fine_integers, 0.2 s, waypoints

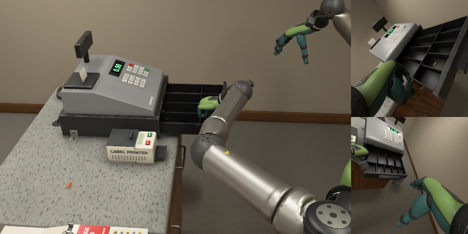R 596 -336 307, 0 0 -100, 99 16 0, 96, tips 15 -12 123, 21 106 124, 4 106 125, -13 107 122, -28 104 102. L 700 -38 95, 15 4 -99, -95 -25 -16, 0, tips 18 -37 106, 19 -54 108, 7 -45 65, -10 -42 58, -22 -41 52. Camera -163 743 874, 67 -49 -55, -60 -80 -2
59557,-33633,30722,20381,23902,-18,9600,1495,-1202,12307,2111,10563,12425,395,10631,12533,-1254,10666,12163,-2814,10435,10223,69987,-3761,9464,-23887,18342,-1462,0,1764,-3667,10593,1915,-5413,10794,666,-4479,6488,-1037,-4162,5775,-2161,-4089,5250

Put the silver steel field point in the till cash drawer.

59554,-33617,30726,20379,23906,-6,9600,1492,-1200,12307,2113,10562,12425,393,10631,12533,-1256,10666,12164,-2815,10434,10224,72292,-6428,9006,-24248,17657,-1536,55,1839,-3945,10451,1978,-5035,10578,665,-4429,6526,-1063,-4188,5744,-2095,-4043,5291
